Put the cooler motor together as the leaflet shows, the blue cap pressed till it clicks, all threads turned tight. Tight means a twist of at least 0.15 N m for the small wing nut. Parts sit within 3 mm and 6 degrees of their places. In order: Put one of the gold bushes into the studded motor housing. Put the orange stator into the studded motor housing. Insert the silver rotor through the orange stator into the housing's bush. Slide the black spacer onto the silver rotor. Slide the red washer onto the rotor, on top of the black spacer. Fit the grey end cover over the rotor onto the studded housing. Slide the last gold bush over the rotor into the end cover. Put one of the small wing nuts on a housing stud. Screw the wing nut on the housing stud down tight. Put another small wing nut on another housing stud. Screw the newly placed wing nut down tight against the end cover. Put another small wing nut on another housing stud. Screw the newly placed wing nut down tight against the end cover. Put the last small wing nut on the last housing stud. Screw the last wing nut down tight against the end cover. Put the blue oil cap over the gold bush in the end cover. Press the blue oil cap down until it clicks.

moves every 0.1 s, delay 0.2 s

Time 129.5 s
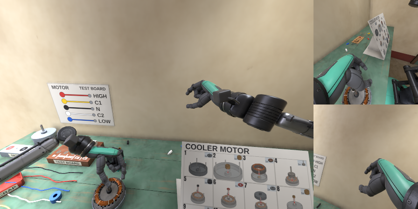C522 R530538352450559563507430571024t515519625i515574626m506543574r490540566l479539560e619548256 L464599318533582453418500443019t515477624i515429625m507457574r490459566l479461560e384574259

B488446540
B488447539
B489449538
B489451536
B489453534
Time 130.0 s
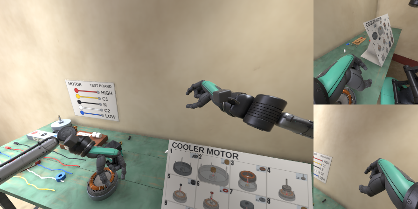C522 R530538352450559563507430571024t515519625i515574626m506543574r490540566l479539560e619548256 L464599318533582453418500443019t515477624i515429625m507457574r490459566l479461560e384574259

B490456532
B491461529
B491465526
B492470522
B494475519
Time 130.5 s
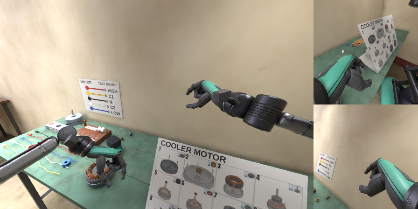C522 R530538352450559563507430571024t515519625i515574626m506543574r490540566l479539560e619548256 L464599318533582453418500443019t515477624i515429625m507457574r490459566l479461560e384574258

B496481515
B497486510
B498492505
hold
hold
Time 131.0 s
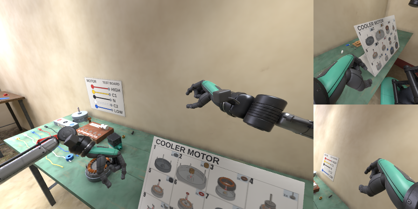C522 R530538352450559563507430571024t515519625i515574626m506543574r490540566l479539560e620548257 L464599318533582453418500443019t515477624i515429625m507457574r490459566l479461560e385574257

hold
hold
hold
R506504501499500500500
R512509503497500500500
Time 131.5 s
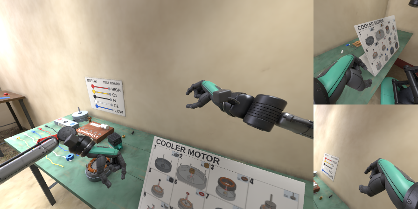C522 R530538352450559563507430571024t515519625i515574626m506543574r490540566l479539560e621548257 L464599318533582453418500443019t515477624i515429625m507457574r490459566l479461560e386574256

R521517505494500501500
R530524507491500501500
R537528509490500501500
R539530510490500501500
R539532510489499501500
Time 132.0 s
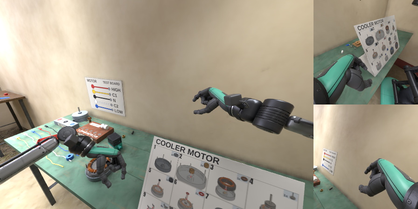C522 R541547354450565557507438578024t515519625i515574626m506543574r490540566l479539560e624547250 L464599318533582453418500443019t515477624i515429625m507457574r490459566l479461560e386574256

R539532510489499501500
R537532510489500501500
R534535508489500501500
R528540505489500501500
R522544502489500501500
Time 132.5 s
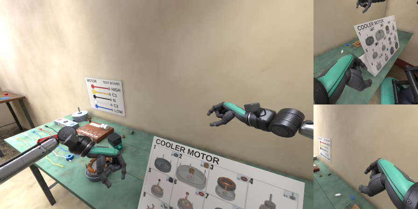C522 R561565358448574542508455589024t515519625i515574626m506543574r490540566l479539560e626545242 L464599318533582453418500443019t515477624i515429625m507457574r490459566l479461560e386574256

R517547500489500501500
R514548499489500501500
R514549499489500501500
R516549500489500501500
R519548502489500501500
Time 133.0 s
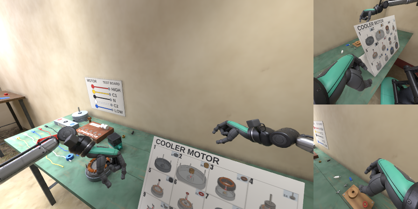C522 R572590358445579527509474596024t515519625i515574626m506543574r490540566l479539560e625547243 L464599318533582453418500443019t515477624i515429625m507457574r490459566l479461560e386574256

R521546504489500501500
R522543505489500501500
R521539504490500501500
R515528503493500500500
R509517502496500500500e497503507
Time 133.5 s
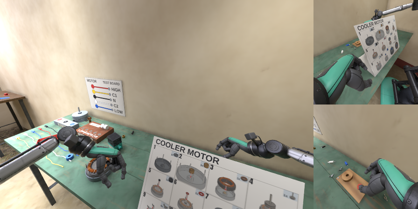C522 R583615359443582510509495599024t515519625i515574626m506543574r490540566l479539560e623553249 L464599318533582453418500443019t515477624i515429625m507457574r490459566l479461560e386574256

R505508500
hold
hold
hold
R497503500
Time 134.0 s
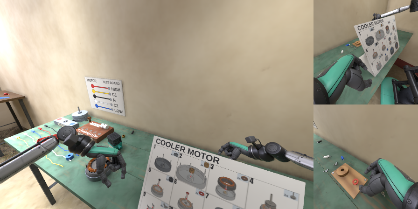C522 R586622359443582505509500600024t515519625i515574626m506543574r490540566l479539560e622556253 L464598318533582453418500443019t515477624i515429625m507457574r490459566l479461560e386573256

R493507501
R488513501
R485517501
R484519501
R486518501
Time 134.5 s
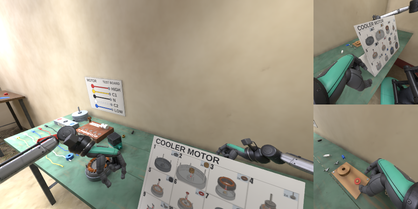C522 R583626360443582505509500600024t515519625i515574626m506543574r490540566l479539560e621557254 L464598318533582453418500443019t515477624i515429625m507457574r490459566l479461560e386573256

R490515501
R494512500
R496508500
R498505500
hold
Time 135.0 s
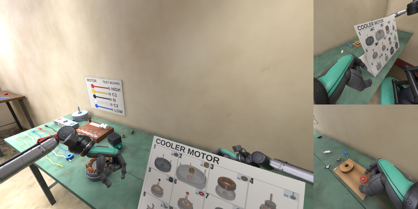C522 R577634360443582505509500600024t515519625i515574626m506543574r490540566l479539560e619561257 L464598318533582453418500443019t515477624i515429625m507457574r490459566l479461560e386573256

hold
hold
R499499500
R499497499t499505500i500495500
Rt500507500i500493500
R501498500t500507500i500493500
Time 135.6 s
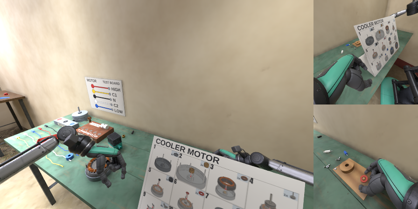C522 R576634360443582505509500600024t515519625i515574626m506543574r490540566l479539560e619562258 L464598318533582453418500443019t515477624i515429625m507457574r490459566l479461560e386573256

Rt500506500i500493500m500500501
Rt500502500i500497500
Rt500505499i501493498m500500499r500500499l500500499
Rt500508498i501490497m500500497r500500497l500500497
Ri501492498
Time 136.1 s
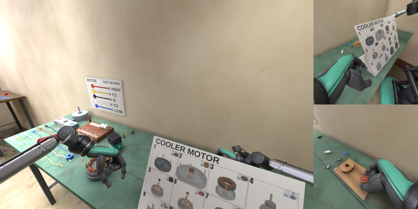C522 R577634360443582505509500600012t515527625i515565626m506543574r490540566l479539560e619561258 L464598318533582453418500443019t515477624i515429625m507457574r490459566l479461560e386573256

Rt501508498m500500497r500500497l501500497
Rt501508498m500500497r500500497
Rt501507498m500500497l501501498
Rm500500497r500500497l500500498 L499499500
R500498500t501506499m500500497r500501498l500501498 L497493502502497501500
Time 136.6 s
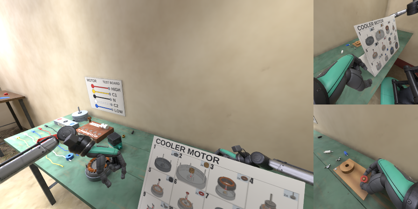C522 R577634360443582505509500600010t515528624i515564626m506543570r490540562l479539556e619561258 L464598318533582453418500443019t515477624i515429625m507457574r490459566l479461560e386573256

R500496500 L493484504506493502500
R500493499m500501498r500501499l500501499 L488472507510488503500
R499489499i501494499r499501499 L483462509514484504500
R499481500t501506499 L480455511516482504500
R498475501i500495499m500500501 L479453512517480504500
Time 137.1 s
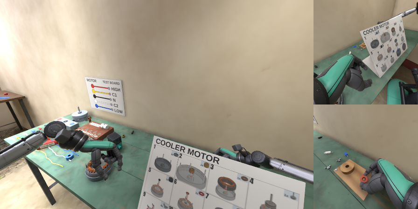C522 R577632360443582505509500600011t515528624i515564626m506544566r490541559l479541553e619560257 L460590321536587467426504432019t515477624i515429625m507457574r490459566l479461560e382570253

R494469503500502500500t501504499i500496499m500500502r500500501l500500501 L479452512517479505500
R488464507500503500500t500503499m500499503r500500502l501499502 L479452512517480505500e489475481
R483461511500505500500t500502499i500497499r500500503 L480453512518480505500
R478459513500507500500m500500503l501499502 L480454513518480505500
R476458513499508500500t500503499r500500502l500500502 L480454513517480505500
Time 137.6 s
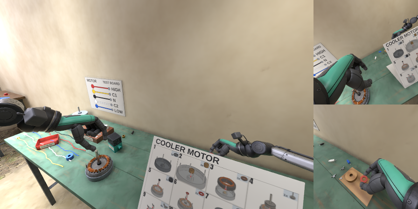C522 R573617363443582507512500599012t515527624i515564626m506544568r490541560l479540554e621556256 L449565329532594510454524414019t515477624i515429625m507457574r490459566l479461560e374557242

R478456514500508500500t501507499i501494499r500500501l500500501 L480454513517479505500
R479455513500508500500t500509498i501491498m500500498r500500498l500501498 L482456513517480505500
R479455512500509501500m500500497 L484459512516482504500
R479454512500508501500m500500497r500500497e491491518 L488469509512486503500
R480455512500508500500t501507499i501492498m500500497r500501497l500501498 L492481506507491502500
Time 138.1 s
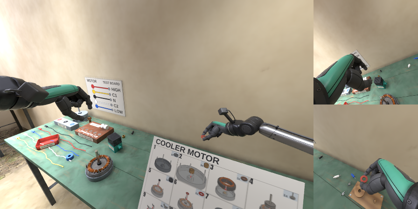C522 R561593370445582516527500596011t515528624i515564626m506544569r490541561l478540555e619553261 L438540337513587548484550415019t515477624i515429625m507457574r490459566l479461560e373551240

R481457512500508500500t501506499i501493498m500501498 L496491503503496501500
R482462511500507500500t501505499i501494498r500501499l501500499 L499498501501499501500
R487471508500505500500t501505499i501495499m500500501r500500501l501499501
R492482504500503500500t500504499i500496499m500499502r500499502
R496491502t500505499i500495499m500499502l500499502
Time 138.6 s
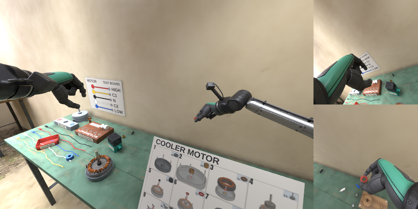C522 R551571377448582523540500591012t515528624i515564625m506545565r490542558l478541553e613549271 L435533340505582557492557418019t515477624i515429625m507457574r490459566l479461560e374551244

Ri501495499
Rm500500501
hold
Rr500500501
Ri500495499m500500501 B498505500
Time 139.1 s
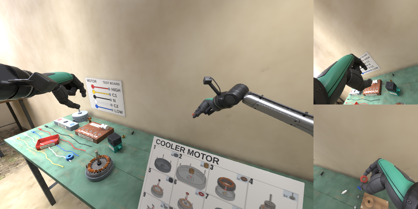C522 R550568378448582524542500591011t515528624i515564626m507543567r490541560l478540555e611548274 L435533340505582557492557418019t515477624i515429625m507457574r490459566l479461560e374551244

B496514500
Rt500504499 B493525500
Ri501496499m500500501l501500501 B490533500
Rt501503500r500500501 B488540500
Rm500500502 B487544500
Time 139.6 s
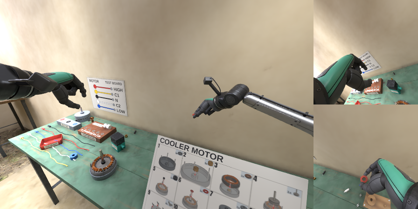C522 R550568378448582524542500591011t515528624i515564626m507543568r490541561l478540555e612548274 L434533340505582557492557418019t515477624i515429625m507457574r490459566l479461560e374551244

Rt501504499 B486546499
Rt500504499i500496499 B486544499
Ri500497499 B487541500
Ri500496499 B489536500
Rt500505499 B491530500
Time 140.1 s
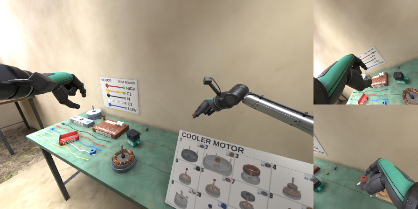C522 R550568378448582524542500591011t515527625i515564626m507543570r490541562l479540556e614548275 L435533340505582557492557418019t515477624i515429625m507457574r490459566l479461560e377551245

Rt500506499i500494499m500500499 B494521500
Rm500501498r500500499l500500499 B497511500
Rr500500498
Rt501505499
Rt501504499i501496499r499500500
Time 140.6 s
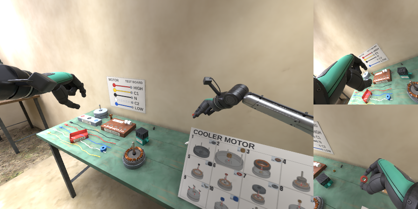C522 R550568378449582524542499591011t515528625i515564626m507544569r490541561l479540555e613548274 L435533340505582557492557418019t515477624i515429625m507457574r490459566l479461560e375551244

Rt500503499m500500501r500500501l500500501
Rt500502499i500497499m500499502r500500502
Rr500500502l501500502
Ri500497499m500500502
Rt501507499i501494499
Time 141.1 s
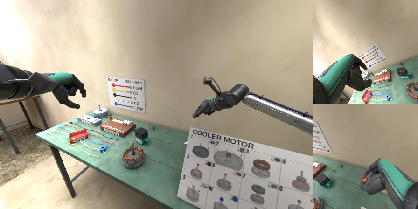C522 R550568378448582524542500591012t515527624i515564626m507543570r490541562l478540556e612548274 L435533340505582557492557418019t515477624i515429625m507457574r490459566l479461560e374551244

Rt500509498i501492498m500501498r500500498l500500498
Rt500510498i501491498m500500497r500500497
R495498500t500508498l500500498
R487497502500501500500t501507499i501492498m500500497r500501497l500501498
R474494505500503500500t501506499i501494498
